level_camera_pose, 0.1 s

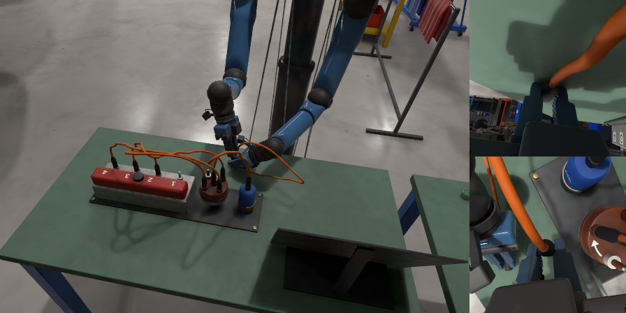R 19 758 806, 22 95 -22, -46 -9 -88, 17. L 27 912 908, -62 70 35, -49 0 -87, 16. Base. Camera 930, 2 70 72, 100 -3 0
R505689452522595478454491412017 L507728477438570535451500413016 B500500500

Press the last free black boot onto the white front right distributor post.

R499688457520594472438489422000 L507727477438570535451500413000
